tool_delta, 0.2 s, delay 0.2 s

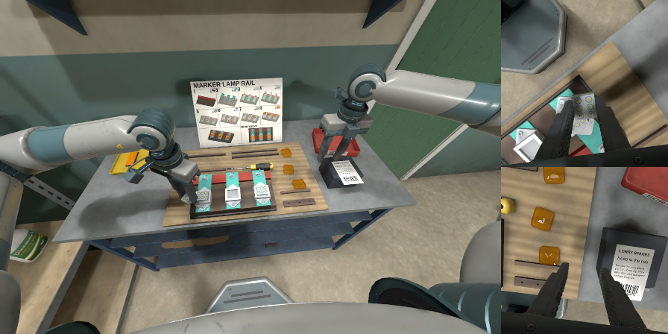R 278 430 417, 0 100 0, 99 0 10, 49. L -202 470 283, -1 100 -1, -92 0 40, 33. Base. Camera 579, 0 76 66, 100 0 0

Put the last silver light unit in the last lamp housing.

R500500500500500500500 L431410500500499596467 B500500500
